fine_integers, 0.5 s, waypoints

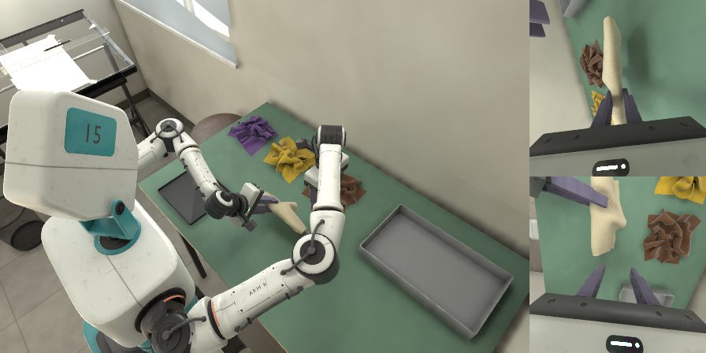R 569 -165 192, -2 0 -100, 100 0 -2, 59. L 494 -13 104, 71 0 -71, -71 -1 -71, 22. Base. Camera 82 -532 1025, 40 52 -76, 74 -67 -7
56920,-16549,19164,-22034,-22138,236,5859,49424,-1314,10408,-17679,17495,-7289,2245,0,0,0

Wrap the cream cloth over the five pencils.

56413,-13775,19685,-21879,-21990,610,6316,51378,-1348,10853,-15956,15783,-9087,2021,-7,2,3
